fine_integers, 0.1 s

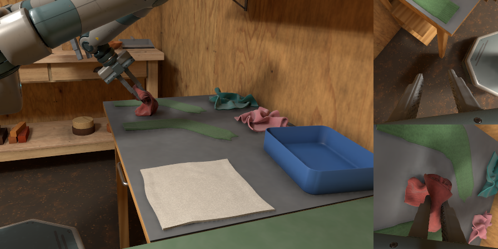R 529 -50 878, 62 -11 -77, 76 -13 63, 18. L 421 335 970, 19 -28 -94, -82 -57 0, 48. Base. Camera 76 -1135 1203, 48 80 -35, 86 -51 3
52947,-4983,87812,19525,16479,5886,1765,42139,33533,97029,26066,-13607,4596,4832,0,0,0

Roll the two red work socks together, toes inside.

55439,-5336,86018,18677,15606,6774,1357,42156,33530,97044,26064,-13604,4599,4832,9,11,1
